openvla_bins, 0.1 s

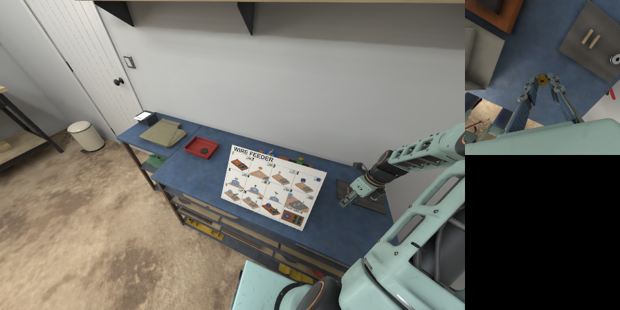R 524 215 710, -1 68 73, 93 -26 25, 26. Base. Camera 1542, 0 -70 -71

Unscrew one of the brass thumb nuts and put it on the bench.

128 137 137 128 128 128 0 128 128 128
